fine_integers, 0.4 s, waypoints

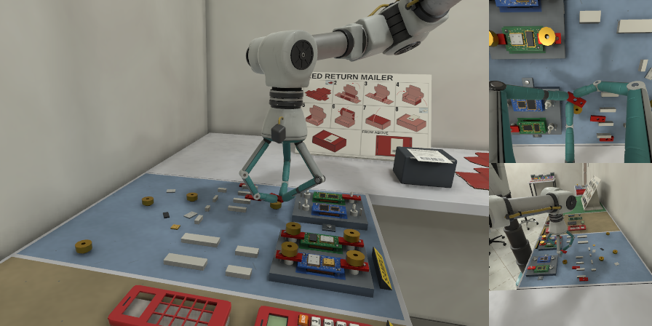R 366 -270 19, 0 1 -100, 86 -51 0, 13, tips 0 -11 164, 13 5 167, -13 6 167. Base. Camera 308 315 298, 21 -93 -30, -97 -22 2
36631,-27015,1852,-27258,-15467,-78,1338,0,-1060,16385,1316,520,16667,-1331,578,16657,0,0,0

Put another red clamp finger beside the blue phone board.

33455,-27700,2666,-30727,-6215,-121,0,0,-851,16320,318,419,16167,-331,234,16139,-6,5,1
